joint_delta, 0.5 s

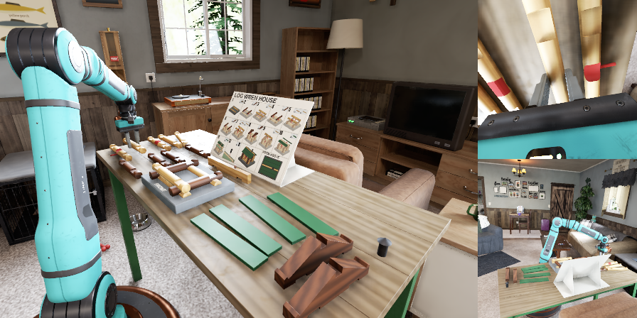R joints -58 10 100 0 69 -33, 421 583 37, 0 0 -100, -100 -3 0, 28. Camera 77 -614 405, 59 72 -37, 77 -64 -2

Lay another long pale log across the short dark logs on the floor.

R567411554500535433497
